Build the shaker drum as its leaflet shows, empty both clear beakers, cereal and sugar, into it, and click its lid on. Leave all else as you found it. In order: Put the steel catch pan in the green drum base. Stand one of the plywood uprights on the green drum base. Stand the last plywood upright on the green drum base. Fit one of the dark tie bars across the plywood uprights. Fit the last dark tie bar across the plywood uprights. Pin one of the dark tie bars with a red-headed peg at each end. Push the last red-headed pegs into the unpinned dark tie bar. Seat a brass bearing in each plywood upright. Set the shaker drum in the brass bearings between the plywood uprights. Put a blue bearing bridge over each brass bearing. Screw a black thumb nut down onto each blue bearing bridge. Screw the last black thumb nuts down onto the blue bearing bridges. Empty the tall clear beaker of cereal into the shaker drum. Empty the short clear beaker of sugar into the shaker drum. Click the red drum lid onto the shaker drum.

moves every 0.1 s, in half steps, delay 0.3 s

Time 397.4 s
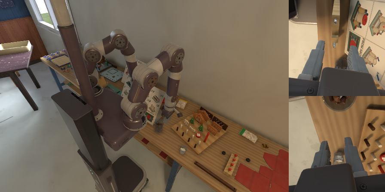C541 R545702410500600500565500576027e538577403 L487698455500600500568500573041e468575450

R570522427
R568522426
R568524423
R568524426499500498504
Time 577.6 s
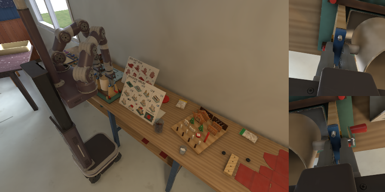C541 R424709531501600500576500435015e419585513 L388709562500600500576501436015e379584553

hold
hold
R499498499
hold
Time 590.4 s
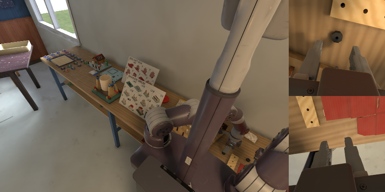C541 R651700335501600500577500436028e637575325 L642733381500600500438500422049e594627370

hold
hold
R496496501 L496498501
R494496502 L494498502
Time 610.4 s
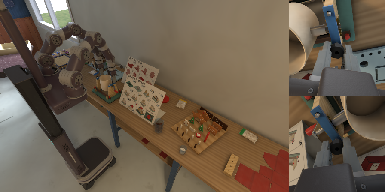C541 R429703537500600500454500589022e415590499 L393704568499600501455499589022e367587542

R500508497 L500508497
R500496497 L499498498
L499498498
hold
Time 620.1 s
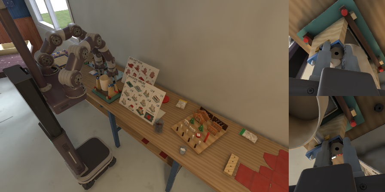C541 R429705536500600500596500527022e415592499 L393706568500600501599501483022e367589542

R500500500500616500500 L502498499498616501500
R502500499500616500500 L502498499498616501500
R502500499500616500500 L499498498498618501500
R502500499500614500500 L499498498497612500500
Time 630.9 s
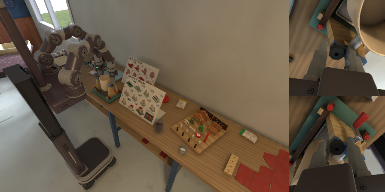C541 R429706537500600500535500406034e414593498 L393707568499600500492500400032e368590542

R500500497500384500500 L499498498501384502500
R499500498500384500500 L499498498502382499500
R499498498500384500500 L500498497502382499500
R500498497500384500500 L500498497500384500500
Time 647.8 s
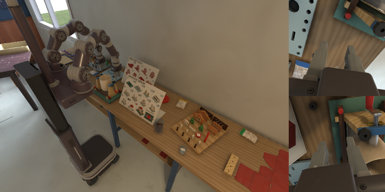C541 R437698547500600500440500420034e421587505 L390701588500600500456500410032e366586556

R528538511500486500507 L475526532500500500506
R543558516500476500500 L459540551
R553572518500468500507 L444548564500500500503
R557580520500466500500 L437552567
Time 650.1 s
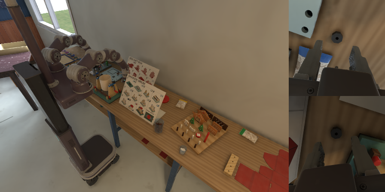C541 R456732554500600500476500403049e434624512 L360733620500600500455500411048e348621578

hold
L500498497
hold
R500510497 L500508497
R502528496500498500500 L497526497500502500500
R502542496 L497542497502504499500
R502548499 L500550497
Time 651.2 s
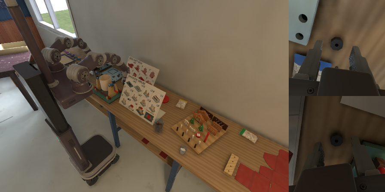C541 R456741554500600500477500403049e434633511 L360742620501600500454500411048e348629578

hold
hold
R500498497500500500460 L500496497500500500460
R500498497500500500460 L500498497500500500460
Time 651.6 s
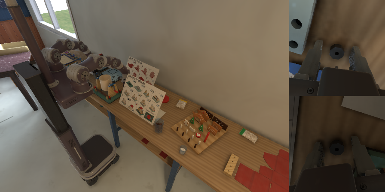C541 R457746554500600500477500403049e434639511 L360747620501600500454501411048e348634578

R500498497500500500460 L500498497500500500469
R500498497500500500478 L500498497
hold
hold
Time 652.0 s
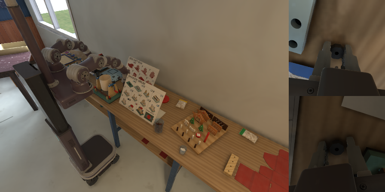C541 R457746554500600500477500403022e434639511 L360747620501600500454500411022e348634578

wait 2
R499480496501498502500 L500480497501496502500
R496456495501494502500 L500462497501488502500
R491430492500486500500 L500450497500464500500
R484414485498478501500 L500448497499442498500
R481404484498474501500 L499450498500440500500
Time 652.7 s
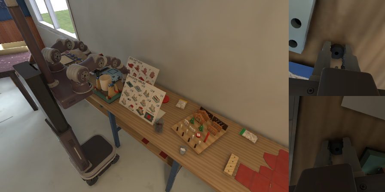C541 R456745554500600500478500402022e434637511 L360746620500600500455501411022e348633578

R480400483498472501500 L499456496498446501500
R480400483498472501500 L500468497498460501500
R480404486498472501500 L502480499500474500500
R483412486497474500500 L502488499
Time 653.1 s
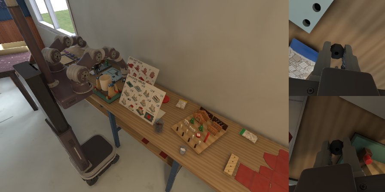C541 R453725552500600501495501400022e432612510 L360734620500600501494501400022e348620578

R485424486497478500500 L500494497
R488444489498484501500 L500498497500500500500
R493464492498490501500
R496482495
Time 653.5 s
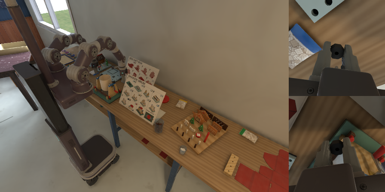C541 R449705549500600500515500401022e429595506 L360730620500600500510500401022e348618578

R499492498500498500500
R500498497
hold
hold
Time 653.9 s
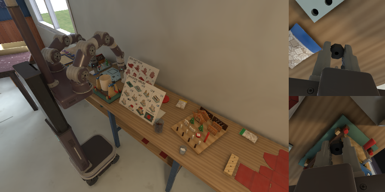C541 R448699548500600499521499402022e428591505 L360731620500600500511500401022e348618578

hold
B496500500
R500498497 B485501500
B474501500
B471501501
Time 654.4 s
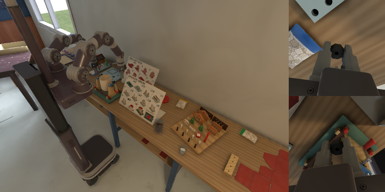C541 R448699548500600499521500402022e427591505 L360731620500600500510500401022e348618577

B480500501
hold
hold
hold
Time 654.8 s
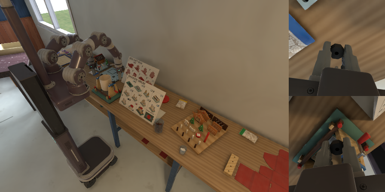C541 R440698540500600500522500402022e420590497 L353730612500600501511501401022e340618570

hold
hold
hold
hold
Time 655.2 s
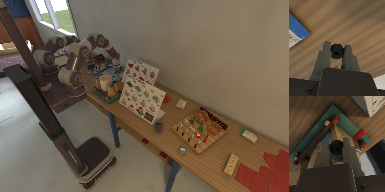C541 R441699541500600499521499402022e420591497 L354731612500600500511500401022e341619570

hold
hold
hold
R496496495500482500500 L504492489500484500500
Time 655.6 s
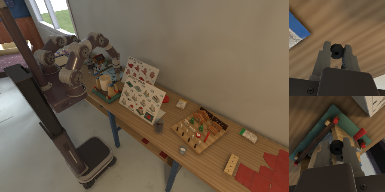C541 R440698539500600500522500402022e420591497 L352730611500600501511500401022e341618570

R488494489500462500500 L508484475500464500500
R483496483500442500500 L513476463500446500500
R483496483501424502500 L520472456500430500500
R483496486501416502500 L523472454500422500500
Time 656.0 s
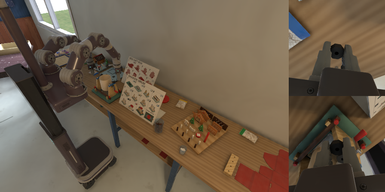C541 R440698540500600499531499405022e420590497 L354730611500600500519500402022e342616569

R480498486500416500500 L523472454498420501500
R479498484500414500500 L523470454498416501500
R479496484501414502500 L522470452499418498500
R480494483501414502500 L522470452499418498500
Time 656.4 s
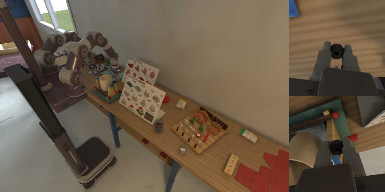C541 R436698537500600500577500437022e417588496 L358724601500600501566501425022e346607565

R480496483500414500500 L522470452500418500500
R481496484500414500500 L522470452500418500500
R481496484498414501500 L522472452498418501500
R480496486500414500500 L523472454497418500500
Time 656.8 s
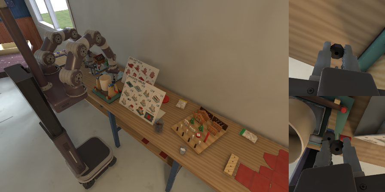C541 R431698534500600500599500488022e416586495 L362719593500600501596500471022e348601561

R480498486500414500500 L523472454499420498500
R479498484500414500500 L522472452500418500500
R479496484501414502500 L522470452500418500500
R479496484501414502500 L521470453500418500500
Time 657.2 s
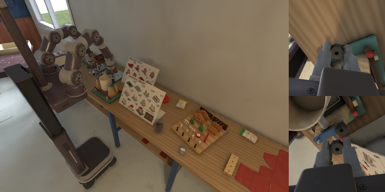C541 R427697531500600500586500551022e413584494 L367713583500600500595500532022e352593555

R479496484501414502500 L522472452498418501500
R480496483500414500500 L523472454498418501500
R481498487500416500500 L522472455500418500500
R481504487500422500500 L522472455500418500500
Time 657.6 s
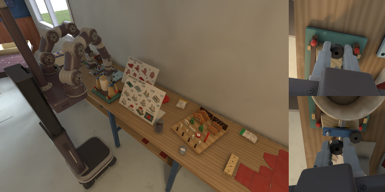C541 R422697528500600500528500596022e410581492 L373706572500600501551500586022e357585546

R484510487500432500500 L522474455500420500500
R489520491501456502500 L519482458500426500500
R495526494501482502500 L517494464500438500500
R500518497 L510510478500462500500
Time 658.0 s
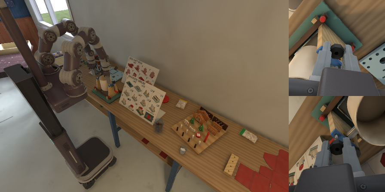C541 R418697526500600500474500597022e408581492 L377701563500600500500500600022e359581541

L502520490500484500500
R499500498 L500516497
L499504498
hold
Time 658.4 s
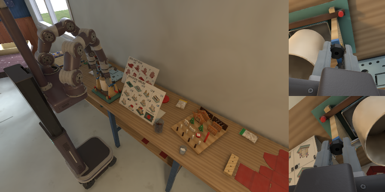C541 R417702525500600500455500589022e408584494 L381701556499600500456500590022e362580537

hold
hold
hold
L499500498
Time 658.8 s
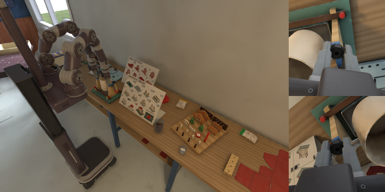C541 R417702525500600500455500589022e408584494 L381702556500600500455500589022e362581537

hold
hold
L499498498
hold
hold
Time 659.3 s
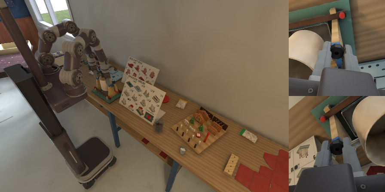C541 R417702525500600500455500589022e408584494 L381702556499600500455500589022e362581537

R502498499 L502498499
R504498499 L504498502
R506498500 L505500503
R507500502 L507500502500500497500
R507500502 L507500502
R506498500 L507498502
R504500499 L506500500
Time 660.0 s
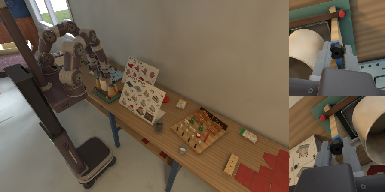C541 R418702525500600500455500589022e409584494 L382703557500600500455500589022e362581537

R502504499 L503504500
R500506497 L500508500
R499508498 L499508498
R499508498 L499508498
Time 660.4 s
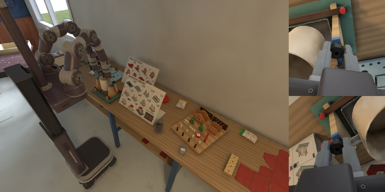C541 R419702526500600500455500589022e410585494 L384703557501600500455500589022e363582538

R499508498 L499508498
R500508497 L500508497
R500508497 L500508497
R499496498 L499498498
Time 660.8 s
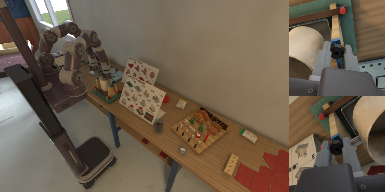C541 R419704526500600500455500589022e410586495 L384705558501600500455500589022e364584539

hold
hold
hold
hold
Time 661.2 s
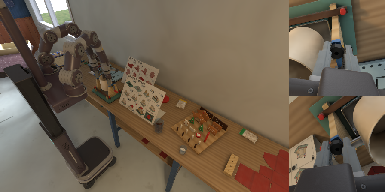C541 R419705526500600500455500589022e410587495 L384706558500600500455500589022e364584539

hold
R500498497 L500500497
R500500497 L500502497
R499500498499500498500
hold
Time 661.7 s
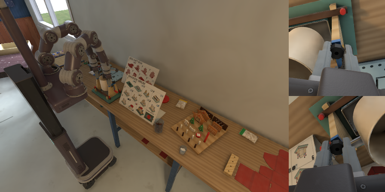C541 R419705526500600500455500589022e410587495 L384706558500600500455500589022e364584539

hold
R500500497500500500500
hold
hold
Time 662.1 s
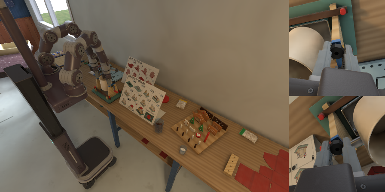C541 R419705526500600500455500589022e410587495 L384706558500600500455500589022e364584539

L499498498
hold
hold
hold
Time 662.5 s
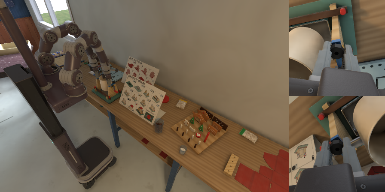C541 R419705526500600500455500589022e410587495 L384706558500600500455500589022e364584539

R500500497500544500504 L500500497500548500504
R500500497499588498500 L500502497502596499500
R499500498499604498500 L499502498502614499500
R500500500499606498500 L499502498499618498500
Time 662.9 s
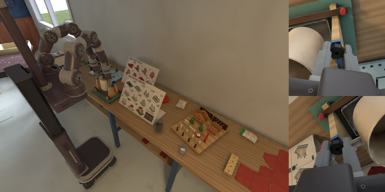C541 R419705526500600500467500594022e410587495 L384706558500600500468500595022e364584539

R502500499500606500500 L499502498499616498500
R502500499500602500500 L500502497500612500500
R502500499500576500500 L500502497500586500500
R500500500500550500500 L500502497500556500500
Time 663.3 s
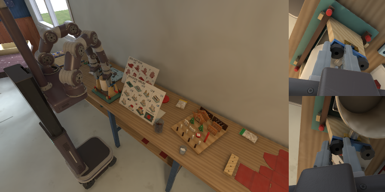C541 R419705526500600501544499590022e410587495 L383706558501600500552500586022e364584539

R500500500497538500500 L499502498500542500500
R499500498499534498500 L499502498499538498500
R500500497500534500500 L499502498499538498500
R502500499500540500500 L499502498500546500500
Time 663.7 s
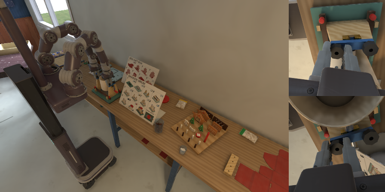C541 R419705526500600500577500564022e410587495 L384706557500600501584499554022e364584538

R502500499500564500500 L500502497500572500500
R500500500500590500500 L500502497500600500500
R499500498500604500500 L499502498500614500500
R499500498500608500500 L499502498500618500500
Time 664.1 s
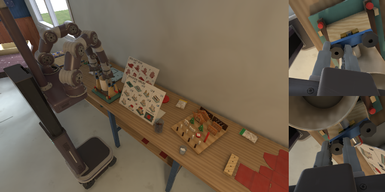C541 R419705526500600500595500530022e410587495 L383706558501600500599499513022e364584538

R500500497500606500500 L499502498500616500500
R500500497500600500500 L500502497500610500500
R500500497500576500500 L500502497500584500500
R499500498500548500500 L499502498500556500500
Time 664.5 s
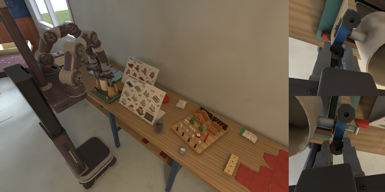C541 R420705526500600500588500452022e410587495 L383706558501600500574499433022e363584538

R499500498500536500500 L499502498500542500500
R500500497500534500500 L499502498500538500500
R500500497500534500500 L499502498500538500500
R499500498500540500500 L499502498500544500500
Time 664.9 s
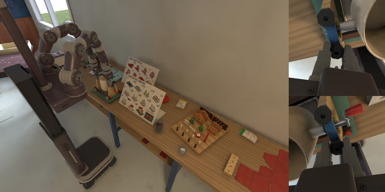C541 R420705526500600500558500419022e410587495 L383706558501600500533500406022e363584538

R499500498499564498500 L500502497500572500500
R499500498499590498500 L500502497500600500500
R500500497500604500500 L499502498500614500500
R500500497500604500500 L499502498500616500500
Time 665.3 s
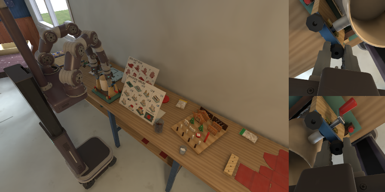C541 R419705526500600500526500404022e410587495 L384706558501600500494500400022e363585538

R500500497500606500500 L499502498502618499500
R499500498500602500500 L500502497502614499500
R499500498499576498500 L499502498500584500500
R499500498499550498500 L499502498500554500500
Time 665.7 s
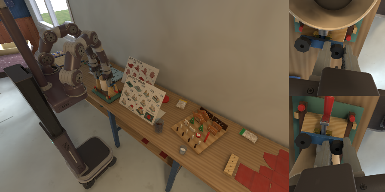C541 R420705526500600500449500414022e410587495 L384706558501600500420501440022e363585538

R500500497500538500500 L499502498500542500500
R500500497500534500500 L500500497500540500500
R500500497500534500500 L500500497502538499500
R499500498499540498500 L499500498502544499500
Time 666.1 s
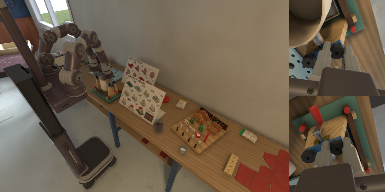C541 R419705526500600500417500445022e410587495 L384706558501600500401500485022e363585538

R499500498499564498500 L499500498500572500500
R500500497500582500500 L499500498500592500500
R500500497500560500500 L500500497502566499500
hold
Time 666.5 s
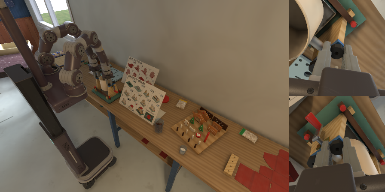C541 R419705526500600500405500469022e410587495 L384706558501600500401501516022e363585538

hold
L499500498500500500500
hold
hold
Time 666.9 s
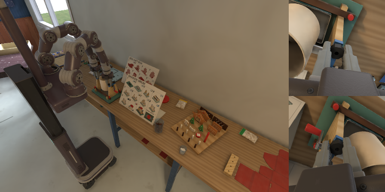C541 R419705526500600500400500503022e410587495 L384706558500600500414500552022e363585538

R500500497500452500511 L499500498500450500511
R500500497500402500500 L499500498500402500500
R499498498500382500500 L499500498500384500500
R499498498500382500500 L500500497500382500500
R499498498500384500500 L499498496500384500500
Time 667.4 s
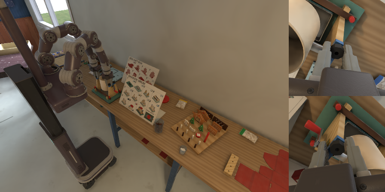C541 R420706526500600500405500468033e410587495 L384706558501600500402501519033e363585538

R500498497500384500500 L499498498498382501500
R502498499500384500500 L499498498498382501500
R500498500500382500500 L500498497501382502500
R499498498500384500500 L500498497501384502500
